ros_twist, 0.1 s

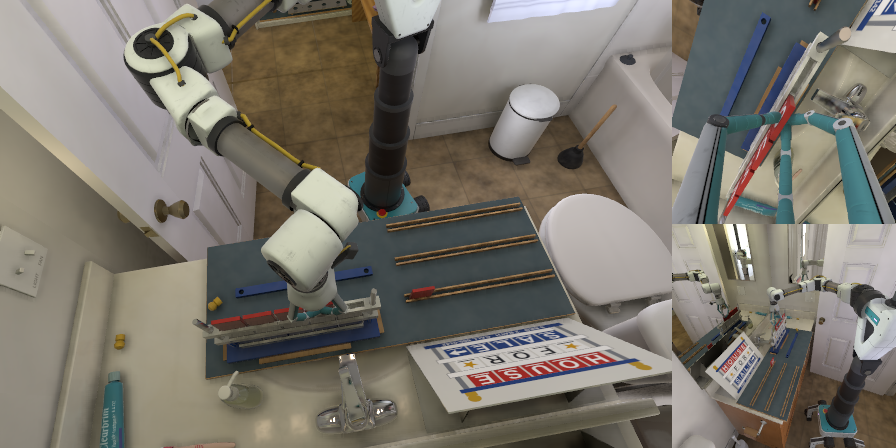R 537 -486 246, -3 1 -100, 96 -28 -3, 2, tips 0 -10 198, 4 5 197, -3 5 196. Base. Camera 737 -507 945, -45 16 -88, 42 90 -5

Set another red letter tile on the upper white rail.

twist: {linear: {x: 0.010, y: 0.002, z: 0.029}, angular: {x: 0.00, y: 0.00, z: 0.00}}
gripper: {position: 0.000}
thumb: {thumb_x: 0.000, thumb_y: -0.061, thumb_z: 0.020}
index: {index_x: 0.071, index_y: 0.040, index_z: 0.020}
middle: {middle_x: -0.060, middle_y: 0.040, middle_z: 0.020}
cmd_vel: {linear: {x: 0.000, y: 0.000}, angular: {z: 0.00}}
